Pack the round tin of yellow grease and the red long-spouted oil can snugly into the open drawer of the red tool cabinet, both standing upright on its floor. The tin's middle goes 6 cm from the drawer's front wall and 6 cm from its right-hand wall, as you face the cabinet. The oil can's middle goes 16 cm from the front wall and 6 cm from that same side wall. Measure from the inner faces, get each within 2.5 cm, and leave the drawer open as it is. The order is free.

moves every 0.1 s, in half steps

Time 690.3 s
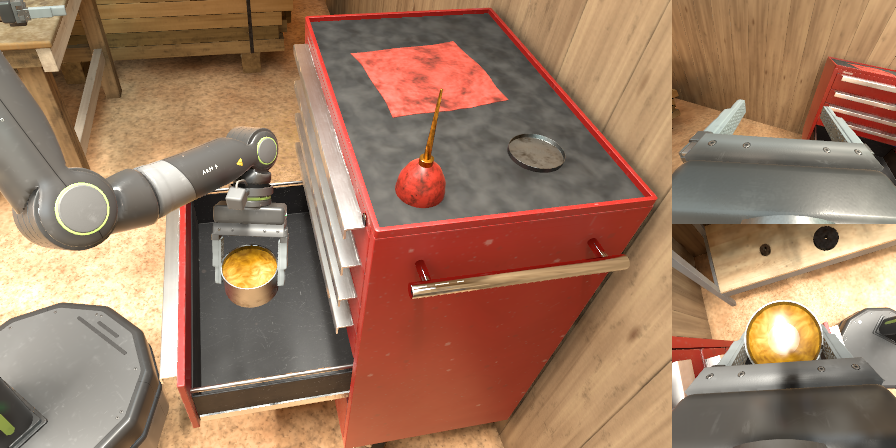C547 R469679382497583444400501506090e423615360 L345643557592507539540493409110e261619474

R458534528500536500500
R458530530500536500500
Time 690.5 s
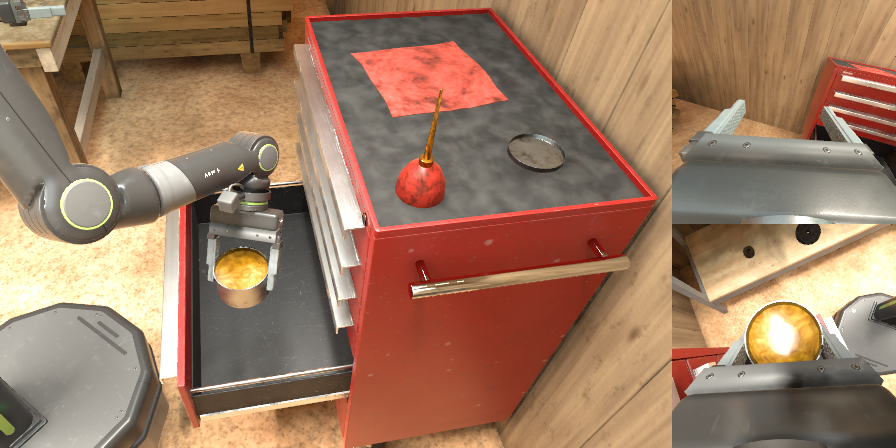C547 R464683385489583445402501520090e422616364 L345643557592507539540493409110e261619474

R457528533501536502500
R456524534500536503500
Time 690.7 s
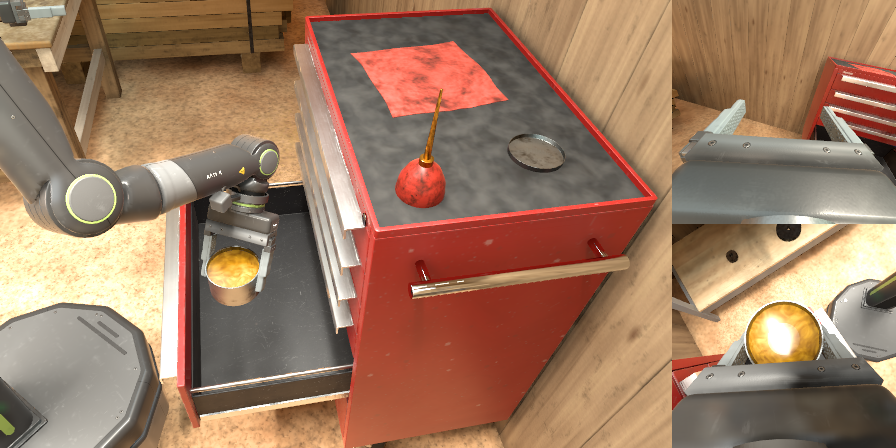C547 R460687388481583447406500534090e421618368 L345643557592507539540493409110e261619474

R456520534498536501500
R461514531500530500500
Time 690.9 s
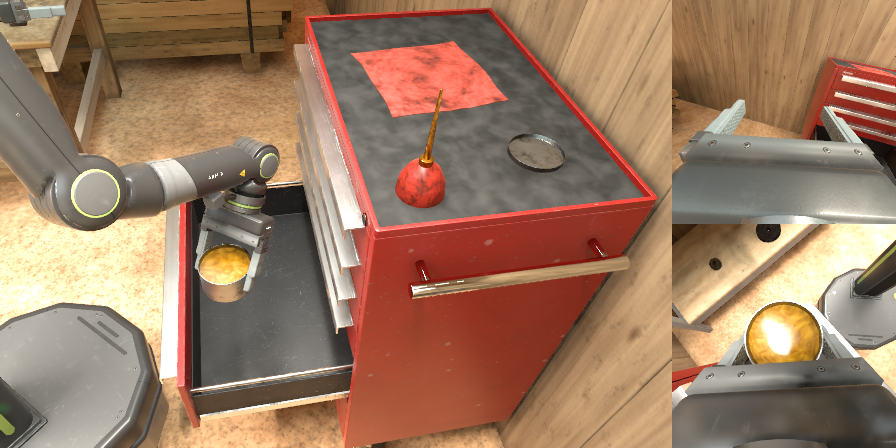C547 R455689392473582450412500547090e421618372 L345643557592507539540493409110e261619474

R470510523500522500500
R481504515500514500500
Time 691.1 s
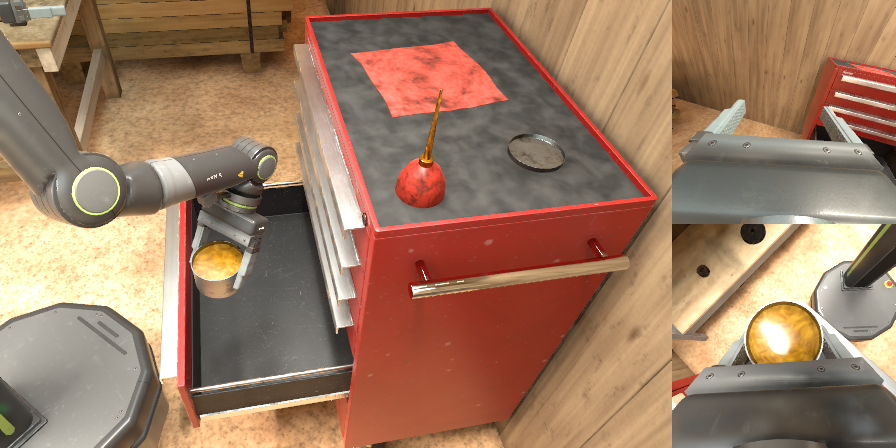C547 R452691395469582452416500555090e420619373 L345643557592507539540493409110e261619474

R492500506500506500500
hold
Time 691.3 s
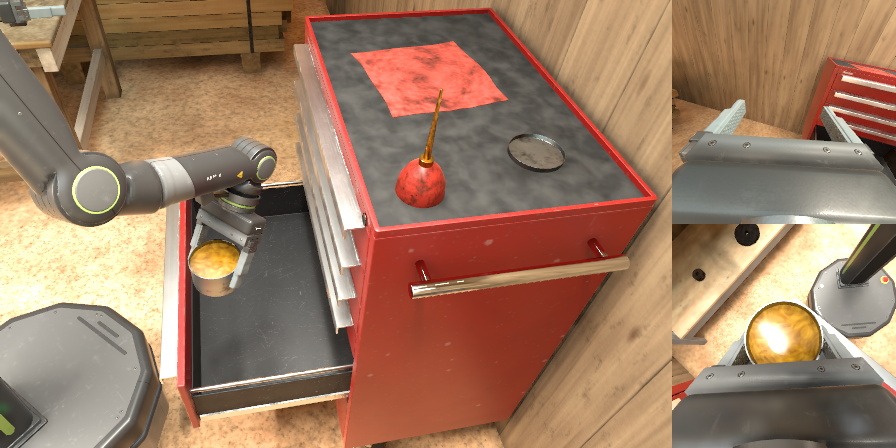C547 R451691396467582453418500557090e420619374 L345643557592507539540493409110e261619474

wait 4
R500498500
hold
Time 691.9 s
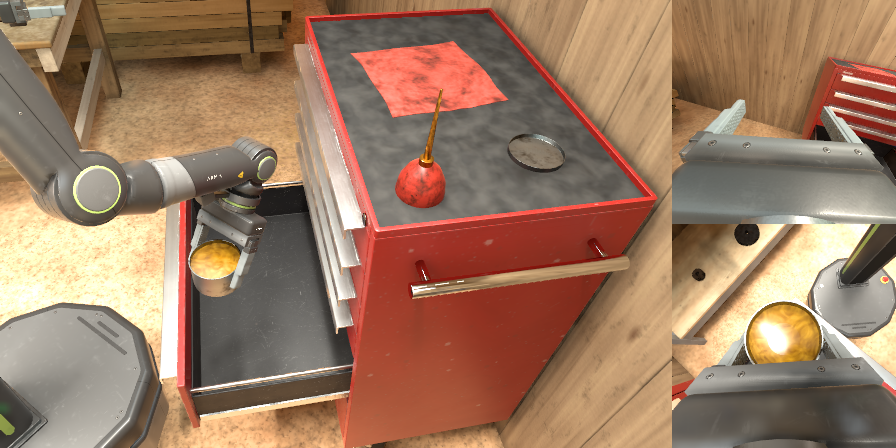C547 R451691396467582453418500557090e420619374 L345643557592507539540493409110e261619474

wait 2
R499498498 L499500498
R499504498e502508503 L499506498e502508503
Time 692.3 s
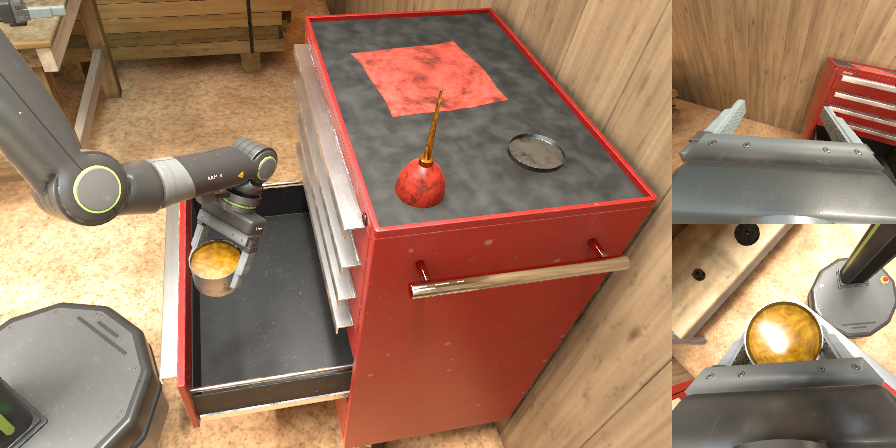C547 R451691396467582453418500557090e421619374 L345643557592507539540493409110e261619474

R499514498e502518503 L499516498e502518503
R500522500e502526503 L499524498e501526502
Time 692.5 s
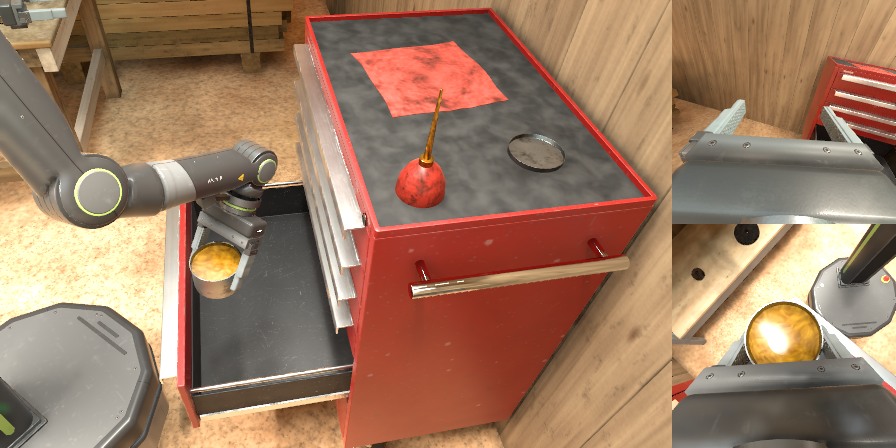C547 R451693396467582453418500557090e421621374 L345645557592507539540493409110e261621474

R500530500e502534503 L499530498e501534502
R498538501e501540504 L497538500e501540502
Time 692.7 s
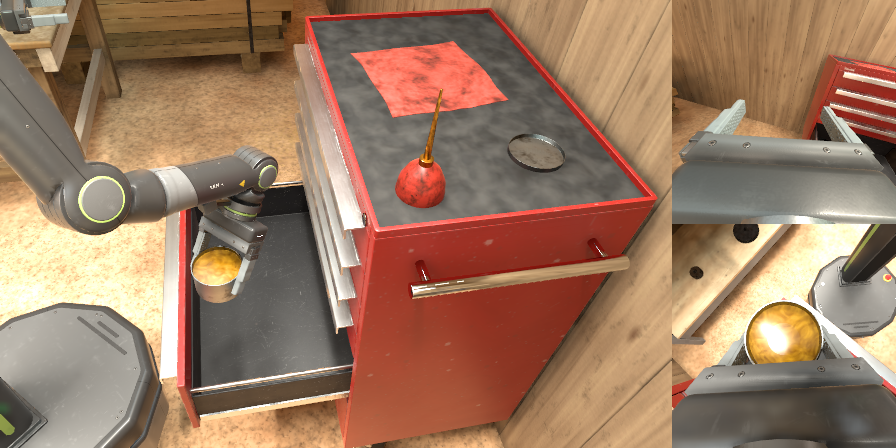C547 R451697396467582453418500557090e421625374 L345648557592507539540493409110e261625474

R497544500e501542504 L497546500e504542502
R499548498e502542509 L499552498e508542504
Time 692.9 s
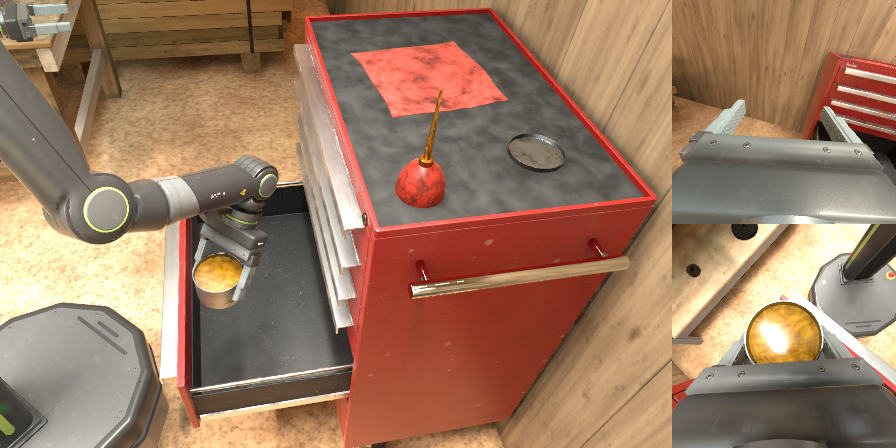C547 R451703396467582453418500557090e420629374 L345654557592507539540493409110e262629474

R499544498e502540506 L499546498e507542502
R500536500e501540502 L499538498e501540502
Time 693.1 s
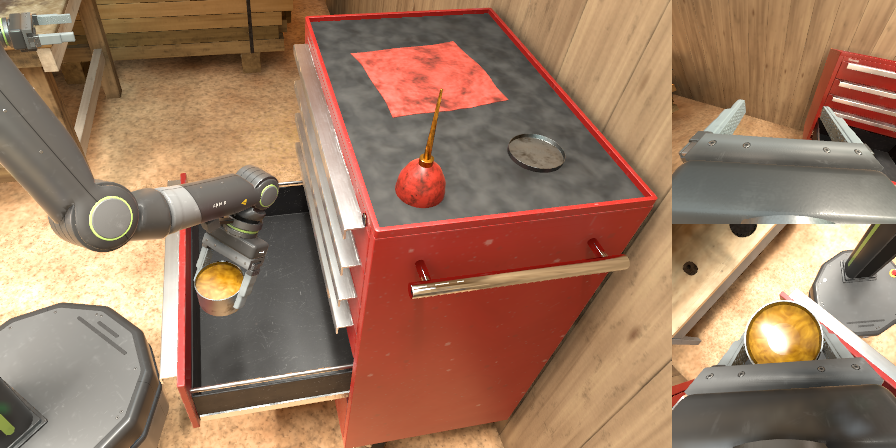C547 R451708396467582453418500557090e421634375 L345660557592507539540493409110e262634474

R500534500e501540502 L499536498e501540502
R499536498e501540502 L497538500e501540502
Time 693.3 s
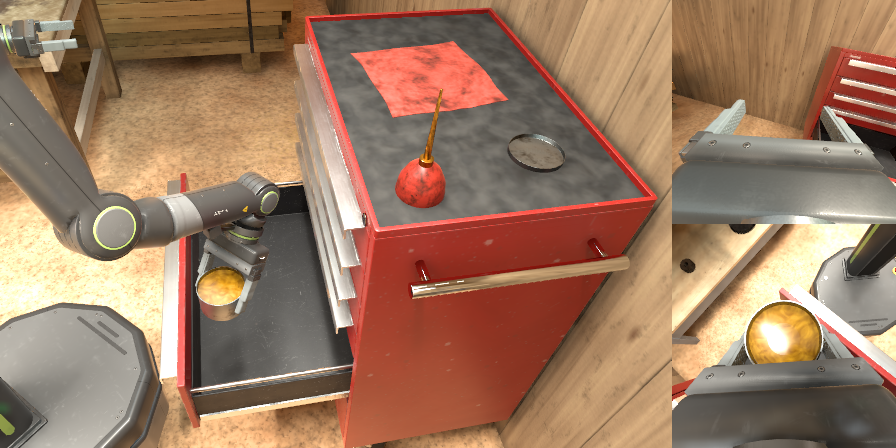C547 R451712396467582453418500557090e421639375 L345664557592507539540493408110e262639474

R499538498e502540503 L497540500e502540503
R499536498e501540502 L499538498e501540502
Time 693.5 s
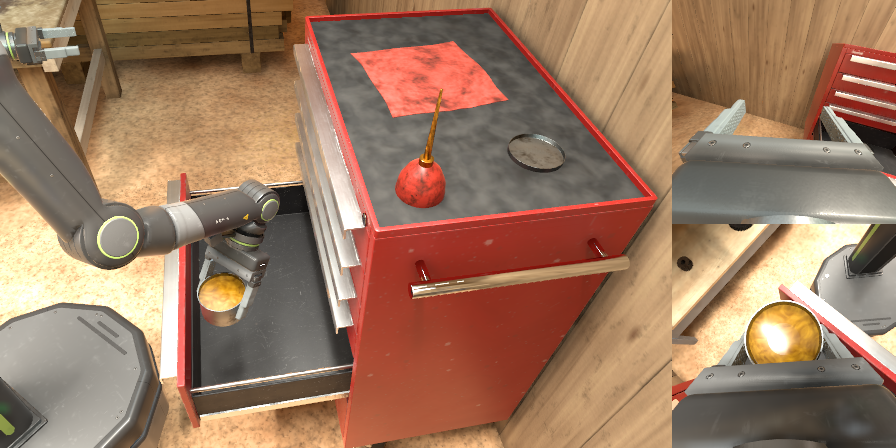C547 R451717396467582453418500557090e421643375 L345669557592507539540493409110e262643474

R500538500e502540503 L499538498e501540502
R500536500e501540502 L499538498e501540502
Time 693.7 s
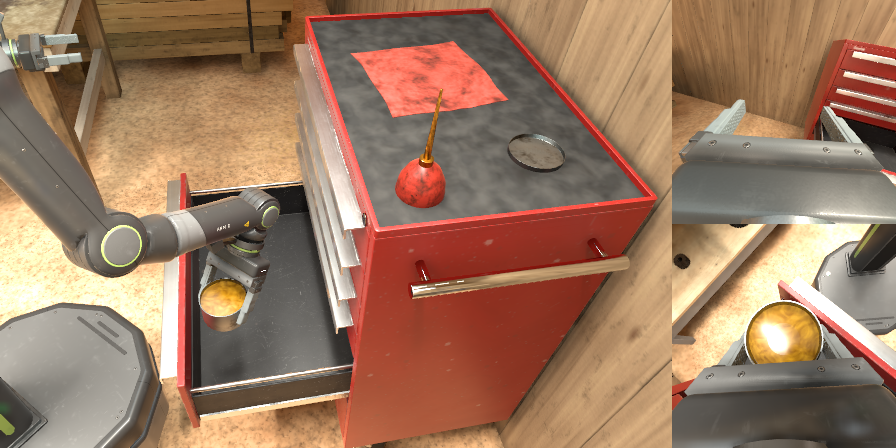C547 R451722396467582453418500557090e421648375 L345673557592507539540493409110e262648474

R500538500e502540503 L499540498e501540502
R499536498e501540502 L499538498e501540502
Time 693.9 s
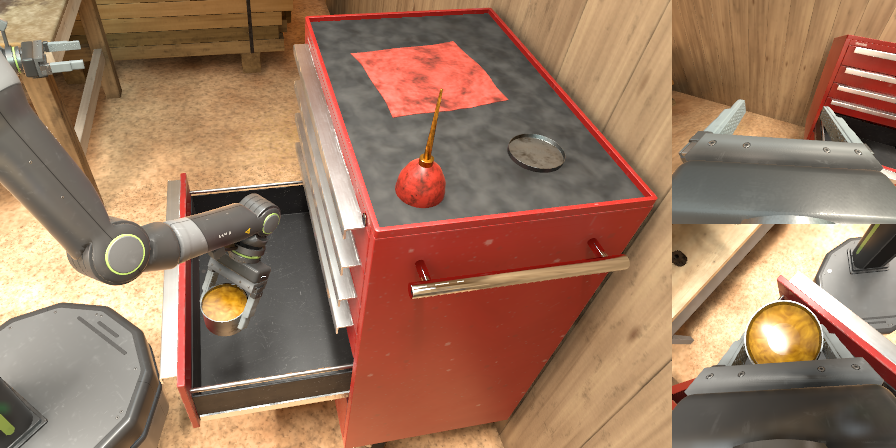C547 R451726396467582453418500557090e421652375 L345678557592507539540493409110e262652474

R497538500e500540503 L499538498e501540502
R499536498e501540502 L497538500e501540502
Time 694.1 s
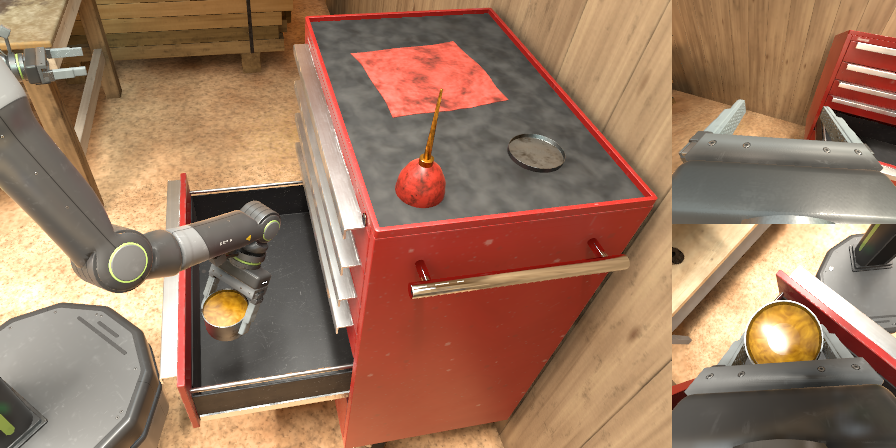C547 R451731396467582453418500557090e421657375 L345682557592507539540493409110e262657474

R500536500e502540503 L497540500e501540502
R500538500e502540503 L499540498e502540503
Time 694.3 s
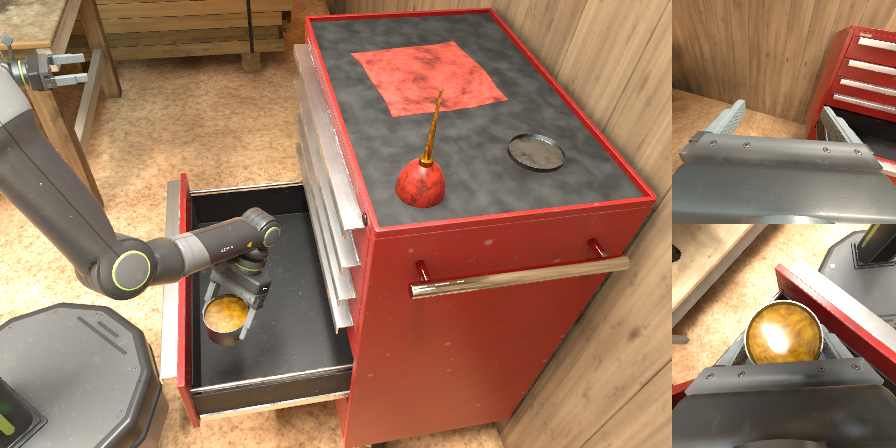C547 R451735396467582453418500557090e421661375 L345687557592507539540493409110e262661474

R498536501e501540502 L499536498e501540502
R499534498e501540502 L499536498e501540502
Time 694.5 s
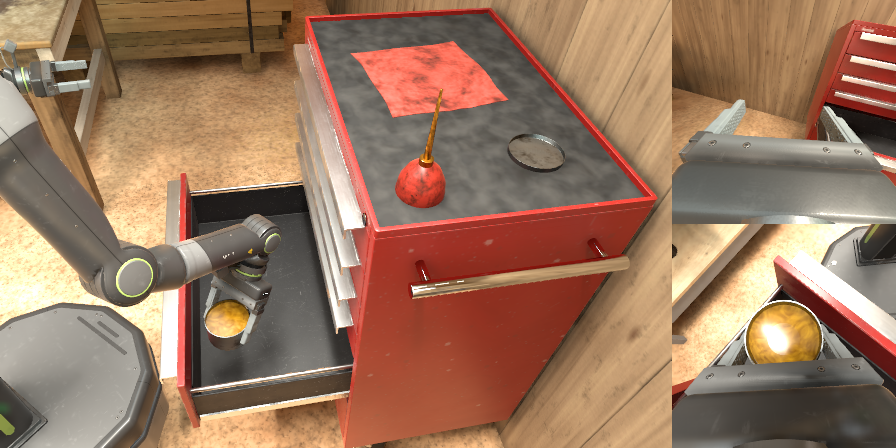C547 R451740396467582453418500557090e421666375 L345691557592507539540493409110e262666474

R499536498e501540502 L499536498e501540502
R500538500e502540503 L499538498e502540503
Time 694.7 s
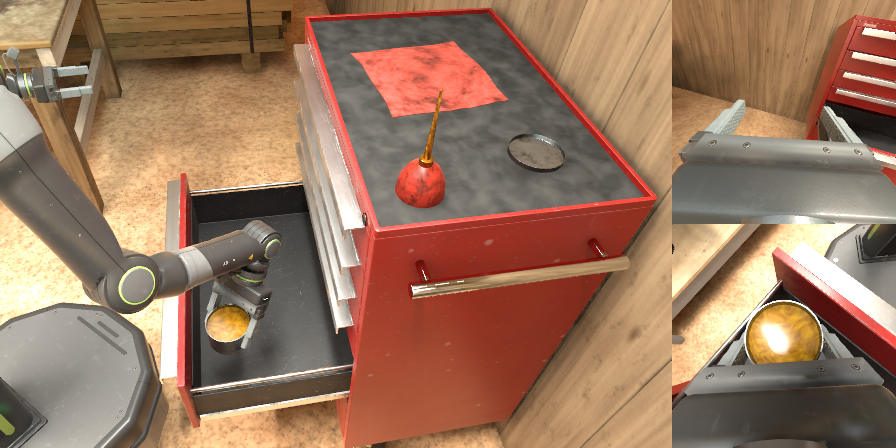C547 R451744396467582453418500557090e421670375 L345695557592507539540493409110e262670474

R500538500e502540503 L499540498e502540503
R500538500e501540502 L497540500e502540503
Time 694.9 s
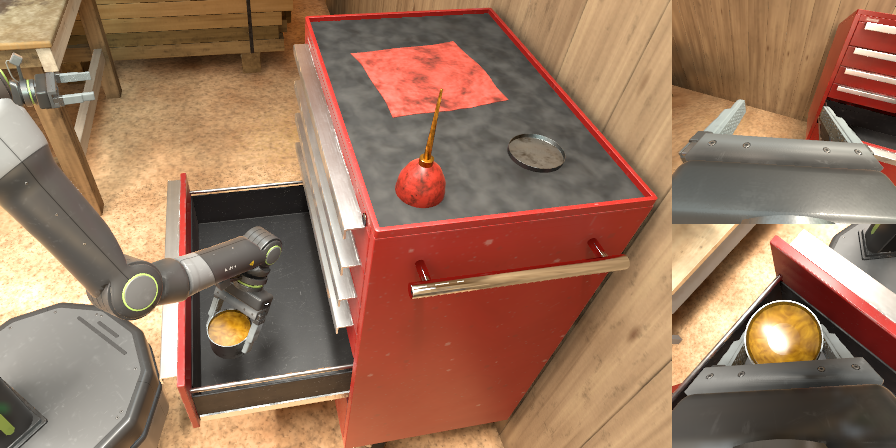C547 R451749396467582453418500557090e421675375 L345700557592507539540493408110e262675474

R499536498e501540502 L500538500e502540503
R499534498e501540502 L500536500e501540502
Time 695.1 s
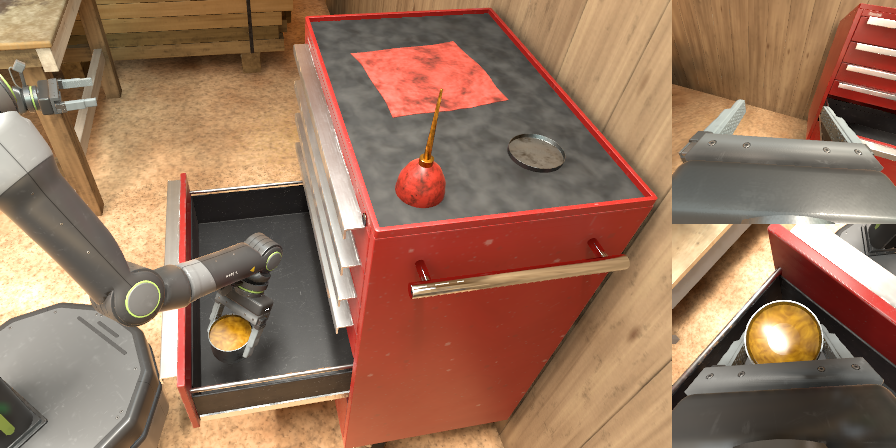C547 R451753396467582453418500557090e421679375 L345704557592507539540493409110e262679474

R500532500e500540500 L499534498e501540502
R498528501e500540497 L497530500e496538501
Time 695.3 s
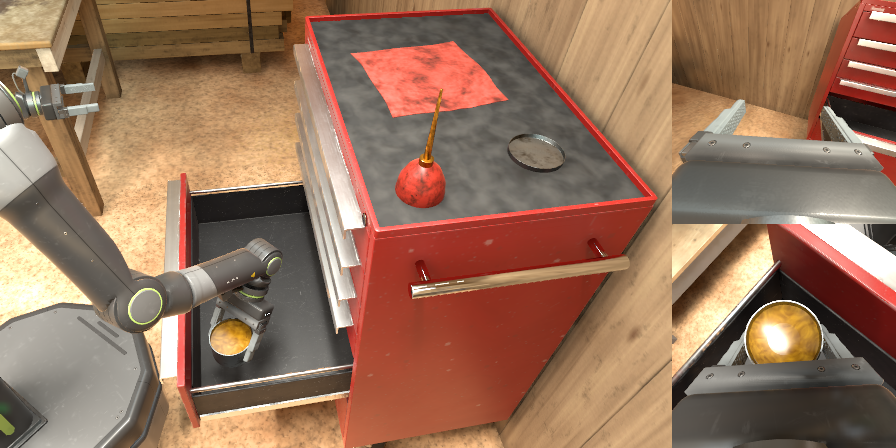C547 R451757396467582453418500557090e421684375 L345708557592507539540493409110e262684474

R497520500e500532497 L497522500e497532502
R499512498e500518500 L499512498e500518500
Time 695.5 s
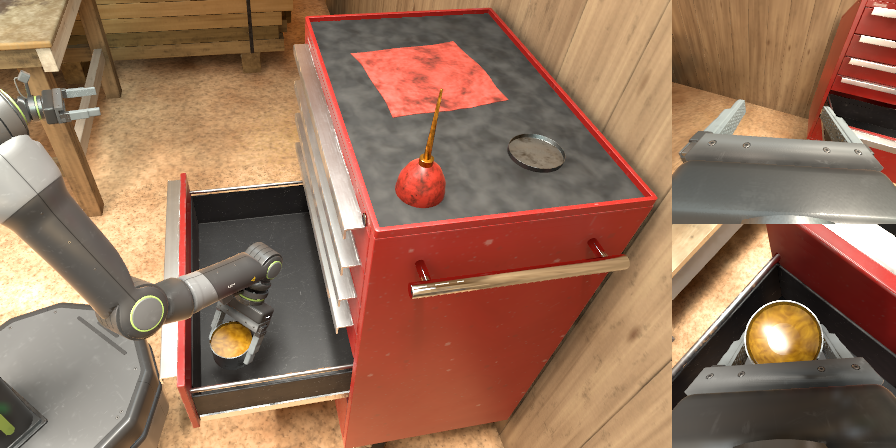C547 R451760396467582453418500557090e420688374 L345711557592507539540492409110e261688474

L499504498
hold
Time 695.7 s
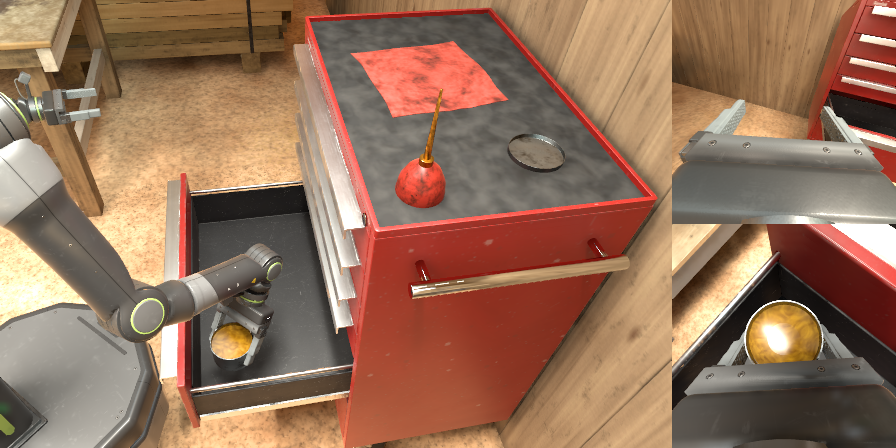C547 R451760396467582453418500557090e421688374 L345712557592507539540493409110e261688474

hold
hold
R496510495
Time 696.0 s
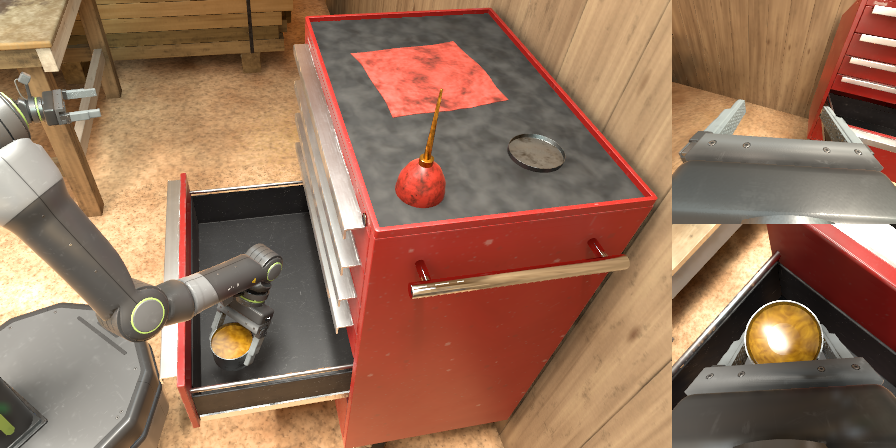C547 R451761396467582453418500557090e421688374 L345712557592507539540493409110e261688474

R494524489
R489540483
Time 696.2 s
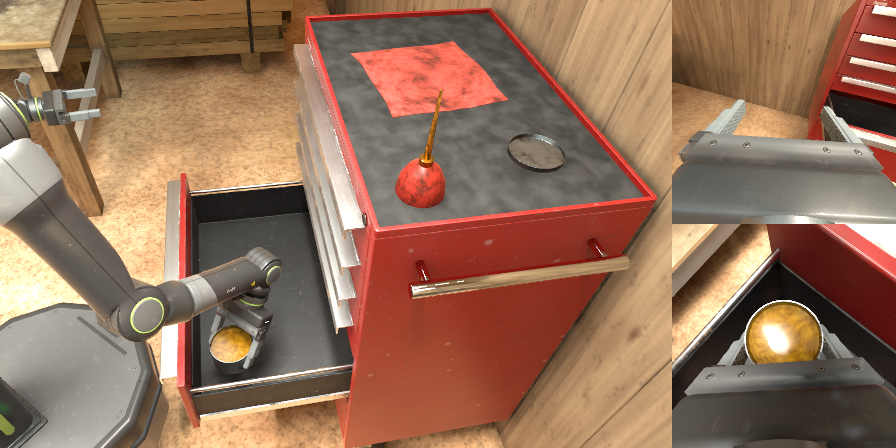C547 R450763395467582453418500557090e420688374 L345712557592507539540493409110e261688474

R488550479
R488552479
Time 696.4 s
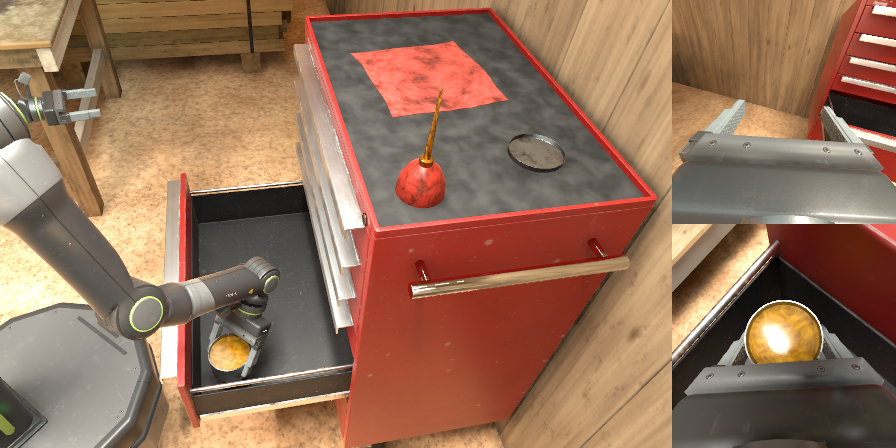C547 R449769393467582453418500557090e419689376 L345712557592507539540493409110e261688474

R488550481
R491546485
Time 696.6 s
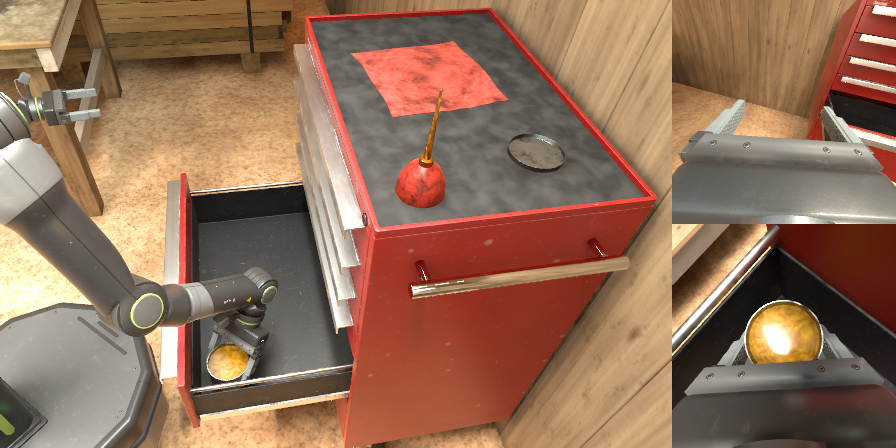C547 R448775391467582453418500557090e419689378 L345712557592507539540493409110e261688474

R494540489
R496532495
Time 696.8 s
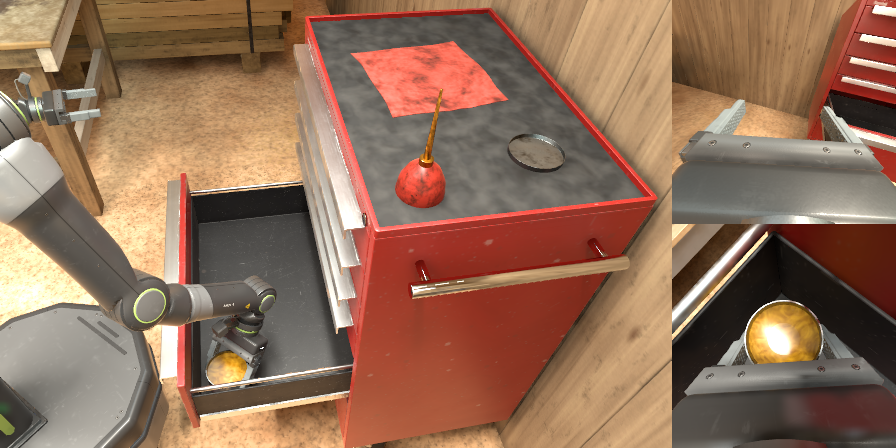C547 R447780389467582453418500557090e420689381 L345712557592507539540493409110e261688474

R496526495
R498520497
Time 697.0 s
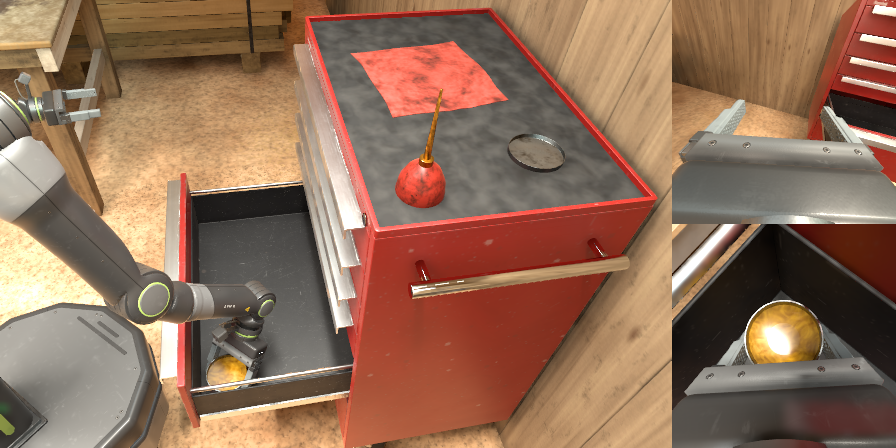C547 R447784389467582453418500557090e421689384 L345712557592507539540493409110e261688474

R498514497
R500506500
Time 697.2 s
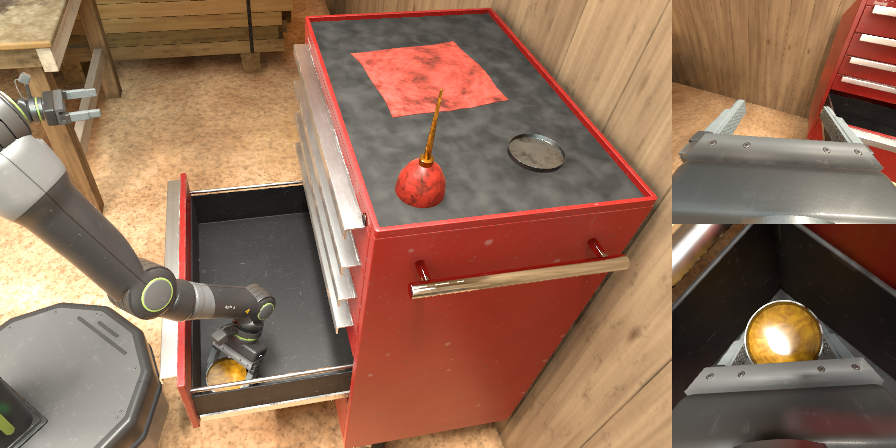C547 R447786389467582453418500557090e422689386 L345712557592507539540493409110e261688474

hold
R500498500500500500500
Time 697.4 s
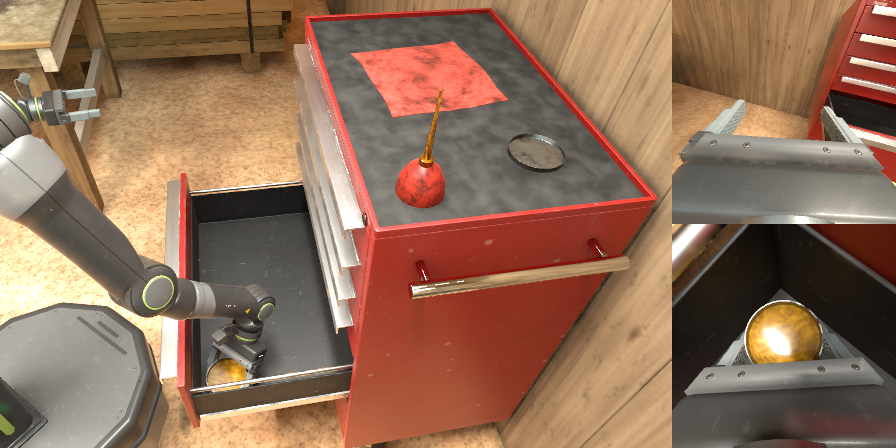C547 R447786389467582453418500557090e422689386 L345712557592507539540493409110e261688474

hold
R499500498500500500512
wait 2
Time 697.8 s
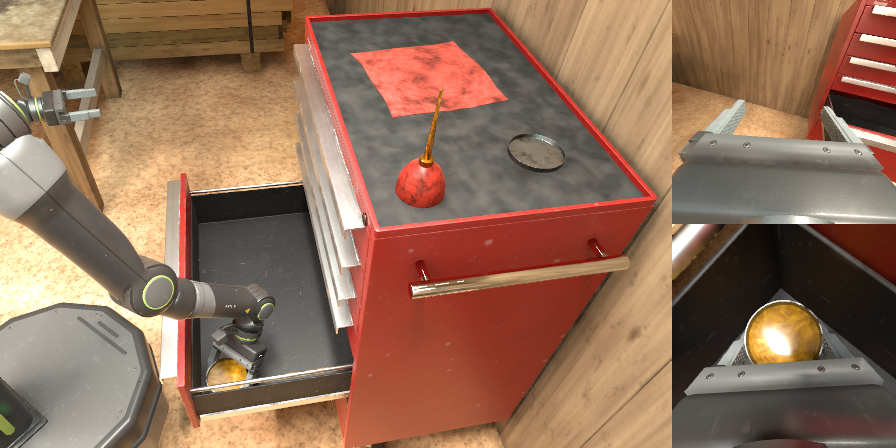C547 R447786389468582453418500557090e422689386 L345712557592507539540493409110e261688474

hold
hold
